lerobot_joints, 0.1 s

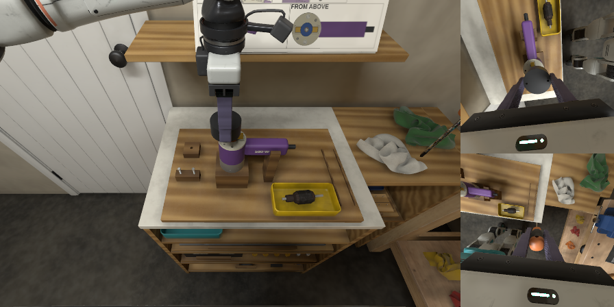R joints 128 64 -97 96 110 -115 -145, 404 -374 390, 0 0 -100, 0 -100 0, 32. L joints 101 11 -91 80 101 -93 -21, 478 10 244, 0 1 -100, -100 0 0, 67. Torso joints 402. Base. Head 0 52. Camera 145 -1 564, 62 0 -79, 0 -100 0
{"right_j1.pos": 127.8, "right_j2.pos": 64.4, "right_j3.pos": -97.2, "right_j4.pos": 96.0, "right_j5.pos": 109.9, "right_j6.pos": -114.8, "right_j7.pos": -144.9, "right_grip.pos": 25, "left_j1.pos": 101.2, "left_j2.pos": 11.1, "left_j3.pos": -91.5, "left_j4.pos": 79.9, "left_j5.pos": 100.7, "left_j6.pos": -93.0, "left_j7.pos": -20.9, "left_grip.pos": 53, "t1.pos": 401.8, "forward.pos": 0.0, "left.pos": 0.0, "turn_left.pos": 0.0, "pan.pos": 0.1, "tilt.pos": 52.0}

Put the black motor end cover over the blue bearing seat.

{"right_j1.pos": 127.8, "right_j2.pos": 64.4, "right_j3.pos": -97.1, "right_j4.pos": 96.0, "right_j5.pos": 110.0, "right_j6.pos": -114.8, "right_j7.pos": -144.9, "right_grip.pos": 0, "left_j1.pos": 99.9, "left_j2.pos": 8.5, "left_j3.pos": -91.9, "left_j4.pos": 76.4, "left_j5.pos": 99.2, "left_j6.pos": -91.7, "left_j7.pos": -21.8, "left_grip.pos": 45, "t1.pos": 401.7, "forward.pos": 0.0, "left.pos": 0.1, "turn_left.pos": 0.0, "pan.pos": 0.1, "tilt.pos": 51.9}
